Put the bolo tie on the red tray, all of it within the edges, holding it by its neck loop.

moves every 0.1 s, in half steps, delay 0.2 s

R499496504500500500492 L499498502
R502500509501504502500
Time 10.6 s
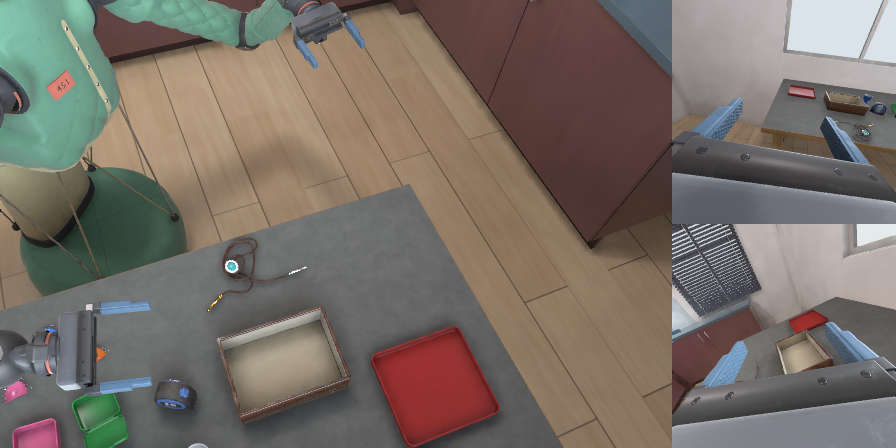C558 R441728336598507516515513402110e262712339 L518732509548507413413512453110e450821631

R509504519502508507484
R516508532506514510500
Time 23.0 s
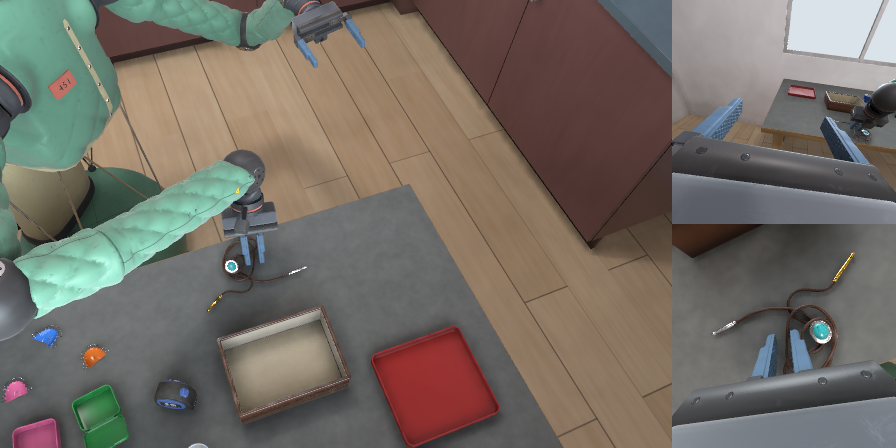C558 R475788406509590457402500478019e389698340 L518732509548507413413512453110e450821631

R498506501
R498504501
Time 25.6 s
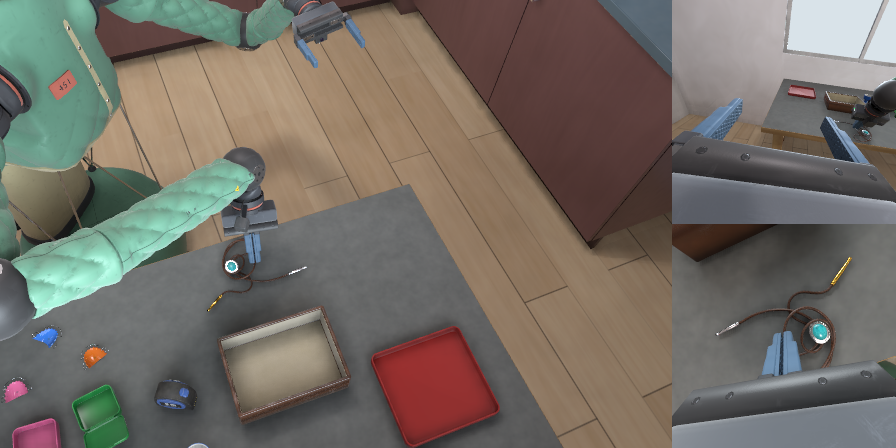C558 R475784405509590457402500478002e389698340 L518732509548507413413512453110e450821631

R507398496498490499500e482460505
R510396494498486499500e482464505
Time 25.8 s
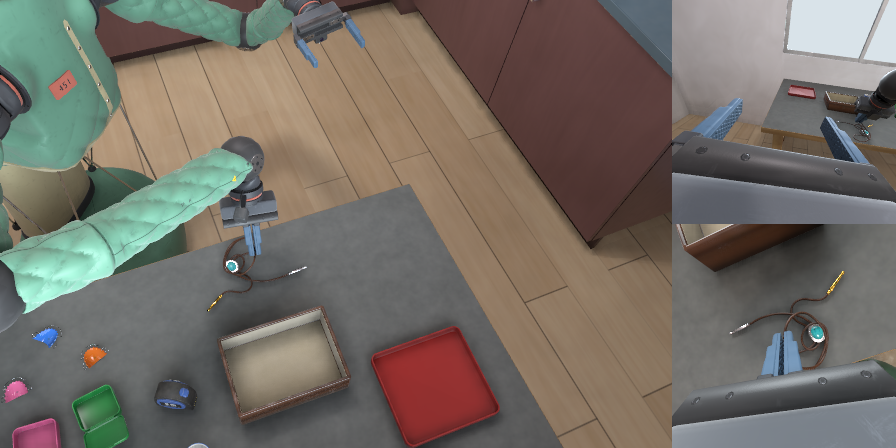C558 R475775405511589457403501476003e386694340 L518732509548507413413512453110e450821631

R510398494497484497500e482468505
R510396493495482496500e478468504
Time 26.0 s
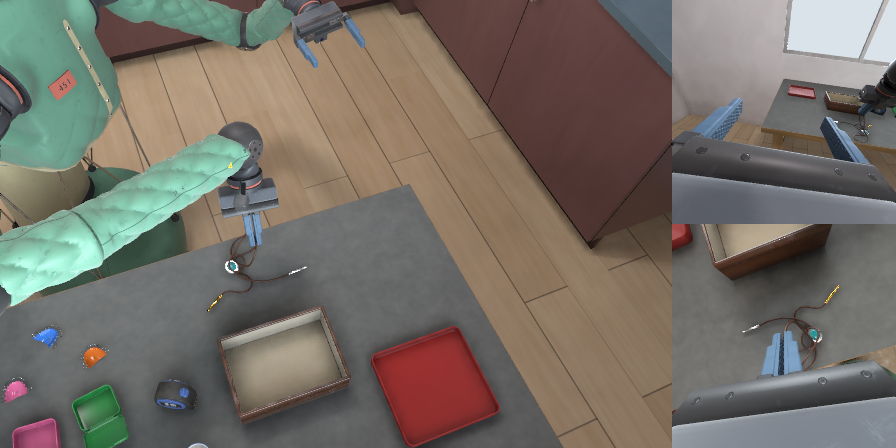C558 R476764405513589457404500472003e383689340 L518732509548507413413512453110e450821631

R512398493495480496500e480470505
R514396494495478496500e480472503
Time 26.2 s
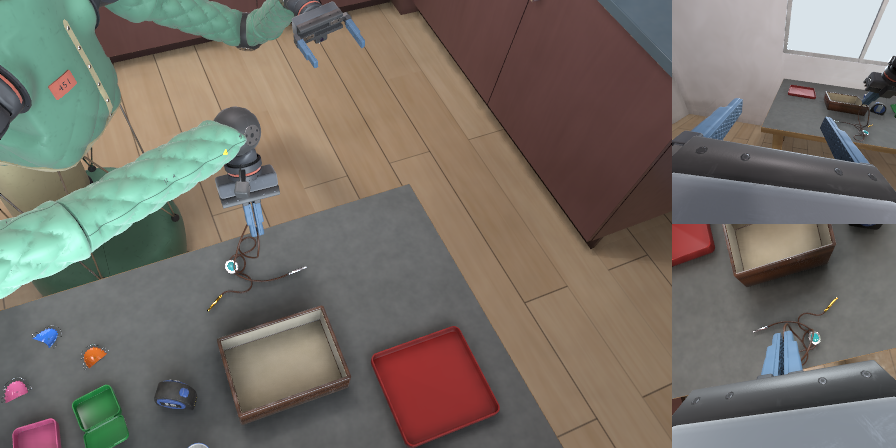C558 R478753404517588456406501466003e380685340 L518732509548507413413512453110e450821631

R514396494495478495500e482474505
R514398494495478495500e482474505
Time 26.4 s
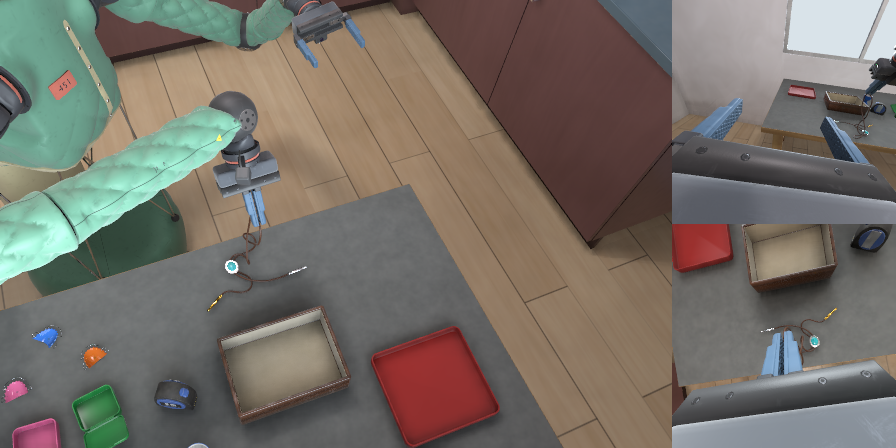C558 R479743403521587456409501458003e377682341 L518732509548507413413512453110e451821631

R512398493495476496500e482478503
R512396493495476496500e484478504
